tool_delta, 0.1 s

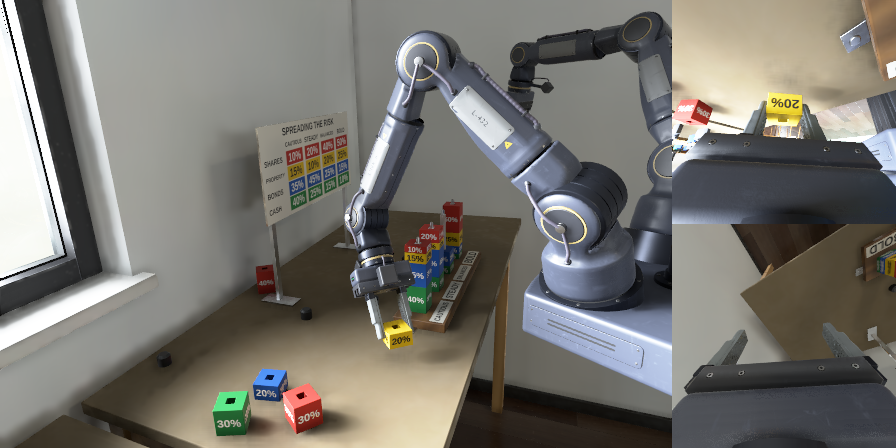R 527 169 1435, -11 99 13, -76 0 -65, 110. L 81 438 760, 16 82 -55, 96 0 28, 44. Base. Camera 493, -2 29 96, 100 6 0

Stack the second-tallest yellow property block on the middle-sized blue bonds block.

R500500500 L497496452511500516489 B500500500
